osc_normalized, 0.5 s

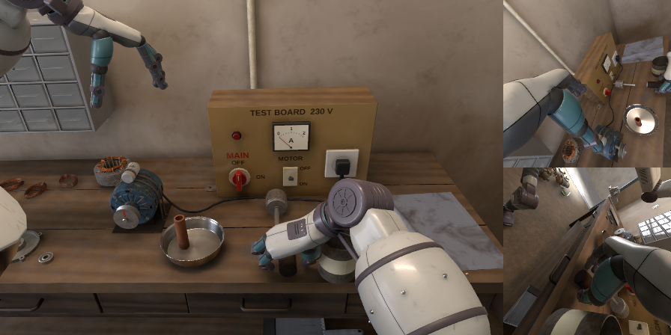R 671 78 834, 29 30 -91, -72 70 0, 56, tips 21 20 153, 30 96 155, 6 96 155. L 549 407 1178, 0 0 -100, -100 0 0, 119, tips 21 14 152, 30 -130 154, 6 -130 154. Camera 247 -300 1433, 56 63 -53, 73 -68 -4

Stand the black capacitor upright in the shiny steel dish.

[-0.002, -0.003, -0.044, 0.000, 0.000, 0.000, 0.17, -0.001, 0.034, 0.000, 0.000, -0.025, 0.000, 0.000, -0.026, 0.000, 0.000, 0.000, 0.000, 0.000, 0.000, 0.000, -1.00, 0.000, 0.000, 0.000, 0.000, 0.000, 0.000, 0.000, 0.000, 0.000]
